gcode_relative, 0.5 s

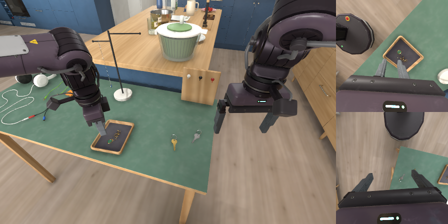R 400 -191 237, 0 0 -100, 0 100 0, 110. L 501 219 128, 0 0 -100, 92 39 0, 30. Base. Camera 137 -2 544, 73 -1 -69, -2 -100 0

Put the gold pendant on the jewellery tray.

T1 G91 G1 X0.4 Y0.0 Z-0.2
T2 G91 G1 X-4.7 Y-1.6 Z7.3
